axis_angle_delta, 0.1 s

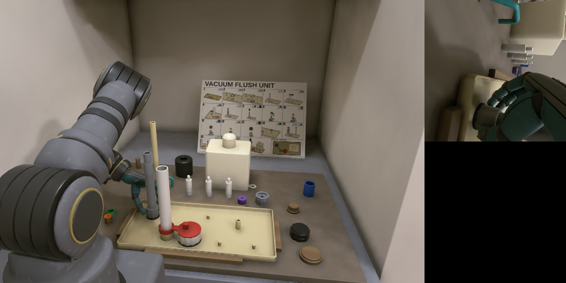R 442 17 43, -53 -40 -75, 60 -80 0, 30, tips 9 17 104, 18 58 104, 2 61 105. Base. Camera -222 -237 541, 91 12 -40, 13 -99 0

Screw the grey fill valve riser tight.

position: 0.5 0.3 0.7; rotation: -0.95 -0.14 0.29 0.1; gripper: 4.8; thumb: 0.2 -0.7 0.1; index: -0.1 1.4 0.0; middle: 0.0 0.9 0.0
base: 0.0 0.0 0.0
